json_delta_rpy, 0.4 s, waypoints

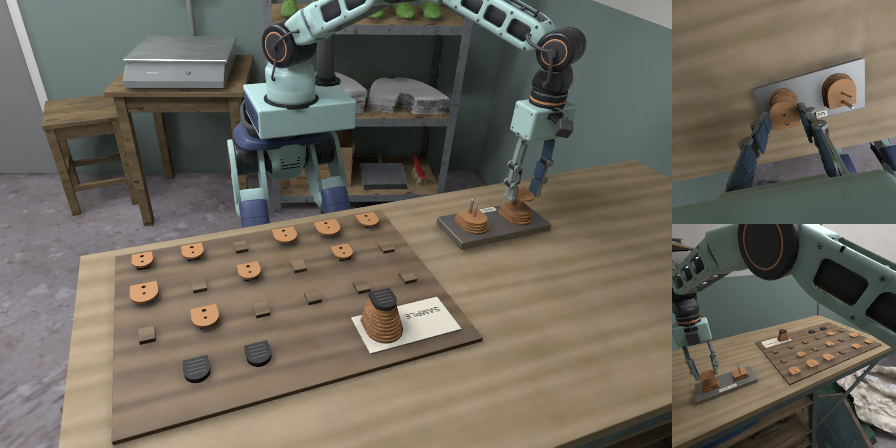R 589 348 912, 0 1 -100, 0 -100 -1, 48. Base. Camera 1287 -323 1407, -78 29 -56, 33 94 2

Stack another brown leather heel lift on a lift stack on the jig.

{"arm": {"position": {"x": 0.0, "y": 0.2, "z": -9.5}, "rotation": {"roll": -0.5, "pitch": -0.1, "yaw": 0.3}, "grip": 0.29}, "base": {"forward": -0.3, "left": 0.0, "turn_left": 0.0}}
